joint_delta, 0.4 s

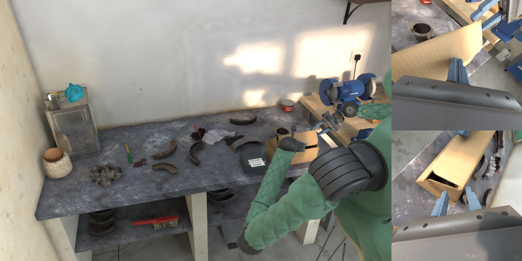R joints 43 66 -62 111 -90 40 -112, 723 -288 174, 33 64 -69, 47 53 71, 40. L joints 20 17 -44 113 -147 54 -5, 681 -142 157, 47 -73 -50, -84 -55 1, 0. Torso joints 826. Base. Camera -413 845 1209, 78 -28 -57, -36 -93 -4

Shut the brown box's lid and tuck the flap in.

R483508498516455455499499 L498502497467511470480505 B500500500
